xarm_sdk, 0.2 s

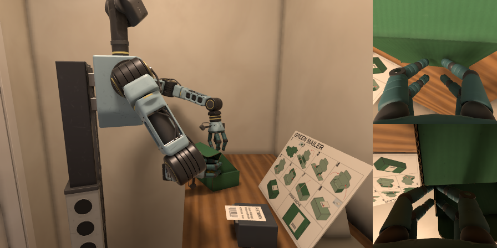R 432 -43 887, 99 9 -9, -9 100 5, 4, tips 19 -9 131, 19 11 130, -19 11 131, -19 -8 131. L 496 86 930, 3 -17 -98, -13 98 -18, 22, tips 19 19 131, 19 -19 131, -19 -19 131, -19 19 131. Base. Camera 19 -887 1260, 30 94 -19, 95 -31 -1
right.set_servo_cartesian([432.5, -43.2, 886.6, 150.7, 84.2, 155.7])
right.set_gripper_position(29)
right.move_thumb(18.6, -8.9, 131.1)
right.move_index(18.6, 11.1, 130.4)
right.move_middle(-18.6, 10.9, 130.9)
right.move_ring(-18.6, -8.4, 131.1)
left.set_servo_cartesian([496.4, 85.6, 930.1, -169.9, 0.2, -172.2])
left.set_gripper_position(168)
left.move_thumb(18.6, 19.3, 131.2)
left.move_index(18.6, -18.9, 130.7)
left.move_middle(-18.6, -19.0, 131.0)
left.move_ring(-18.6, 18.9, 131.4)
base.move(0.0, 0.0, 0.0)

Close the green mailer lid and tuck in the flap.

right.set_servo_cartesian([388.1, -46.2, 893.5, 156.7, 83.2, 161.8])
right.set_gripper_position(181)
right.move_thumb(18.6, -21.0, 131.1)
right.move_index(18.6, 19.7, 130.9)
right.move_middle(-18.6, 20.1, 130.9)
right.move_ring(-18.6, -21.3, 130.7)
left.set_servo_cartesian([496.0, 85.6, 930.0, -169.9, 0.2, -172.2])
left.set_gripper_position(170)
left.move_thumb(18.7, 19.2, 131.2)
left.move_index(18.6, -19.0, 130.7)
left.move_middle(-18.6, -19.8, 131.3)
left.move_ring(-18.6, 19.7, 131.4)
base.move(-0.1, 0.0, 0.0)
